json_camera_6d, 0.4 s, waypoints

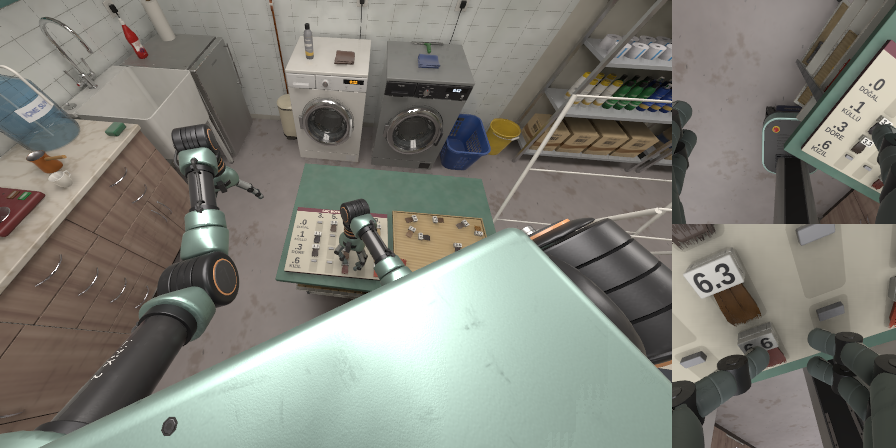R 51 143 822, -2 77 64, 92 26 -28, 27, tips 0 -19 142, 12 25 147, -12 25 146. L -314 -66 706, 0 50 87, 91 -35 20, 126, tips 0 75 145, 12 -74 147, -12 -74 147. Base. Head -24 60. Camera 830, 0 -50 -87
{"right": {"position": [0.051, 0.143, 0.822], "rotation": [0.384, -0.587, 0.712, 0.923, 0.262, -0.282], "gripper": 0.027, "thumb": [0.000, -0.019, 0.142], "index": [0.012, 0.025, 0.147], "middle": [-0.012, 0.025, 0.146]}, "left": {"position": [-0.314, -0.066, 0.706], "rotation": [-0.408, -0.790, 0.457, 0.913, -0.354, 0.204], "gripper": 0.126, "thumb": [0.000, 0.075, 0.145], "index": [0.012, -0.074, 0.147], "middle": [-0.012, -0.074, 0.147]}, "base": [0.000, 0.000, 0.000], "head": [-0.419, 1.048]}

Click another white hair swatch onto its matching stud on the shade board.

{"right": {"position": [0.060, 0.138, 0.815], "rotation": [0.375, -0.591, 0.714, 0.927, 0.238, -0.291], "gripper": 0.045, "thumb": [0.000, -0.037, 0.148], "index": [0.012, 0.025, 0.147], "middle": [-0.012, 0.024, 0.146]}, "left": {"position": [-0.313, -0.068, 0.707], "rotation": [-0.409, -0.790, 0.458, 0.913, -0.353, 0.206], "gripper": 0.126, "thumb": [0.000, 0.075, 0.145], "index": [0.012, -0.074, 0.147], "middle": [-0.012, -0.074, 0.147]}, "base": [0.000, 0.000, 0.000], "head": [-0.419, 1.048]}
